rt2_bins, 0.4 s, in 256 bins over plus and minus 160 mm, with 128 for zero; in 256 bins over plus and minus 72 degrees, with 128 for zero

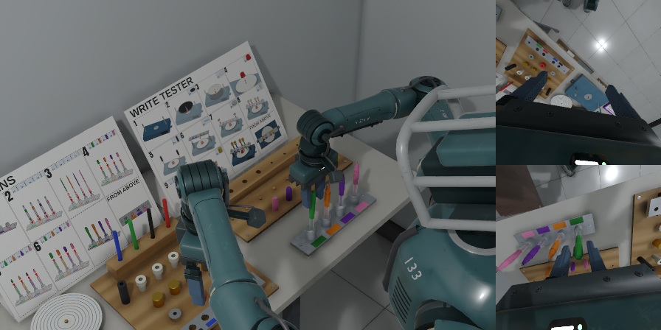R 360 -316 990, 0 0 -100, 52 85 0, 32. L 452 110 1203, 0 0 -100, 0 100 0, 110. Base. Camera 144 819 2134, 23 -71 -67, -96 -27 -4

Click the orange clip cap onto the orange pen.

0 130 118 156 128 128 116 182 128 128 128 128 128 128 0 128 128 128
